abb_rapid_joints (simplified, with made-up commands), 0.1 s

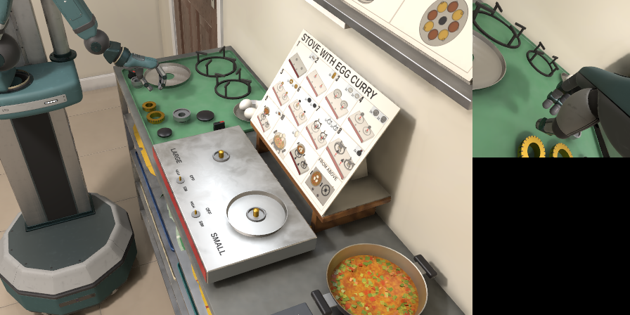R joints -77 13 144 -27 0, 142 435 77, 5 22 -97, 21 95 22, 18, tips 15 31 125, 21 63 125, 4 63 126. Torso joints 611. Base. Camera 1517 177 887, -72 29 -63, 37 93 0
MoveAbsJ [-77.4,13.0,144.1,-27.1,-0.4], v10, fine, tool0;
g_MoveTo 17.9;
Set_thumb [15.2,30.5,124.8];
Set_index [21.2,63.5,125.3];
Set_middle [3.8,63.4,125.6];
Set_torso [611.2];
Set_base [0.0,0.0,0.0];

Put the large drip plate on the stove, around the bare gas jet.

MoveAbsJ [-81.0,12.9,144.9,-27.5,0.1], v200, fine, tool0;
Set_thumb [15.1,30.6,124.8];
Set_index [21.2,63.1,126.0];
Set_middle [3.8,63.5,125.5];
Set_base [-0.2,0.0,0.0];
